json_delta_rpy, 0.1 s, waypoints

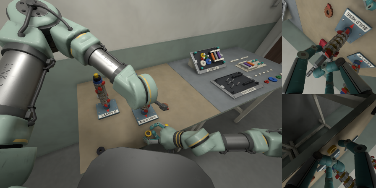R 361 -8 4, 31 68 -67, 28 61 74, 50, tips 0 28 102, 31 17 147, -31 18 147. L 474 40 180, 69 0 -73, -73 -2 -69, 46, tips 0 -28 102, 28 -13 151, -30 -14 151. Base. Head 7 45. Camera 106 9 552, 70 9 -71, 13 -99 0

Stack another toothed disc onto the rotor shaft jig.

{"right": {"position": {"x": -0.1, "y": 0.0, "z": 0.1}, "grip": 0.36, "thumb": {"thumb_x": 0.0, "thumb_y": 0.0, "thumb_z": -0.6}, "index": {"index_x": 0.1, "index_y": 0.0, "index_z": -0.1}, "middle": {"middle_x": -1.1, "middle_y": 1.0, "middle_z": 1.1}}, "left": {"position": {"x": 0.1, "y": 0.2, "z": 0.0}, "grip": 0.22, "thumb": {"thumb_x": 0.0, "thumb_y": 0.3, "thumb_z": 0.4}, "index": {"index_x": 0.3, "index_y": -2.5, "index_z": -1.0}, "middle": {"middle_x": -0.7, "middle_y": -2.3, "middle_z": -1.0}}, "base": {"forward": 0.0, "left": -0.2, "turn_left": 0.0}, "head": {"pan": 0.1, "tilt": 0.0}}
